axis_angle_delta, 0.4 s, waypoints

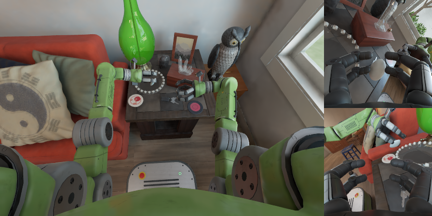R 513 -98 677, 9 98 -20, 93 -15 -34, 48, tips 18 -32 131, 18 32 131, -18 32 131, -18 -32 131. L 616 12 667, 24 -86 -45, -57 -50 65, 22, tips 18 20 129, 18 -18 128, -18 -24 130, -18 23 130. Camera 100 -4 1204, 51 -3 -86, -5 -100 0

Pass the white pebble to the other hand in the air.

right position: 0.5 3.4 -0.8; rotation: 0.07 -0.71 -0.70 0.1; gripper: 4.8; thumb: 0.0 -0.1 0.0; index: 0.0 0.0 0.0; middle: 0.0 0.0 0.0; ring: 0.0 0.0 0.0
left position: -3.7 -1.0 2.2; rotation: -0.86 0.43 0.28 18.0; gripper: 2.3; index: 0.0 0.0 0.0; middle: 0.0 0.5 -0.2; ring: 0.0 -0.4 -0.2
